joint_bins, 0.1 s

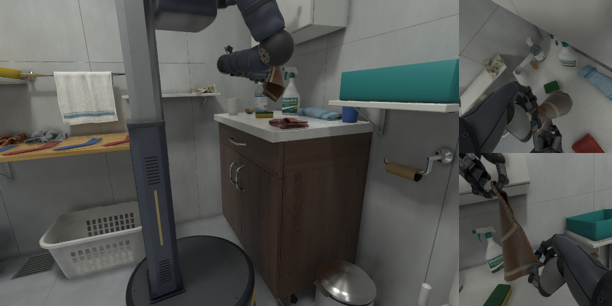R joints 28 9 -93 103 -49 -91 140, 418 103 1047, 66 53 -54, 74 -58 34, 0, tips 18 35 107, 20 51 108, 7 45 62, -10 43 56, -22 42 51. L joints 103 35 -100 112 90 -100 152, 468 141 1212, -7 -30 -95, -22 -93 31, 0, tips 17 -39 107, 21 -54 107, 7 -45 62, -10 -43 56, -22 -42 51. Torso joints 901. Base. Camera -162 -812 1000, 38 89 -26, 91 -41 -3

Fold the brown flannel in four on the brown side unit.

128 128 128 128 128 128 128 1 128 128 128 128 128 128 128 128 128 128 128 128 128 128 128 128 128 128 128 128 128 128 1 128 128 128 128 128 128 128 128 128 128 128 128 128 128 128 128 128 128 128
